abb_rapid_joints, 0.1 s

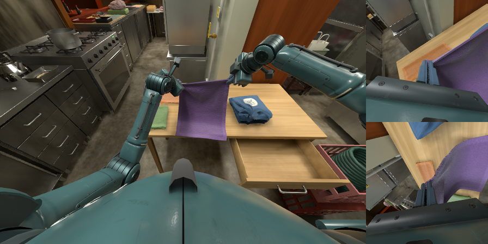R joints 82 47 -74 92 67 -67 -40, 619 -212 1052, 57 17 -80, -82 12 -55, 3. L joints 35 -6 -21 94 2 -67 152, 638 24 1033, 84 -29 -47, -52 -70 -49, 3. Torso joints 424. Base. Head 0 49. Camera 108 0 1349, 66 0 -75, 0 -100 0
T_ROB_R: MoveAbsJ [81.6,46.7,-74.4,92.4,67.3,-67.3,-39.6], vmax, fine, tool0;
T_ROB_R: g_MoveTo 2.7;
T_ROB_L: MoveAbsJ [35.0,-6.3,-20.7,94.1,1.9,-67.1,152.0], vmax, fine, tool0;
T_ROB_L: g_MoveTo 2.6;
Set_torso [424.4];
Set_base [0.0,0.0,0.0];
Set_head [0.1,48.8];

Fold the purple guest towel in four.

T_ROB_R: MoveAbsJ [79.6,45.3,-75.0,89.3,64.7,-63.8,-40.1], vmax, fine, tool0;
T_ROB_R: g_MoveTo 2.6;
T_ROB_L: MoveAbsJ [36.4,-5.8,-20.2,88.7,3.8,-64.0,150.1], vmax, fine, tool0;
T_ROB_L: g_MoveTo 0.0;
Set_base [0.3,0.0,0.0];
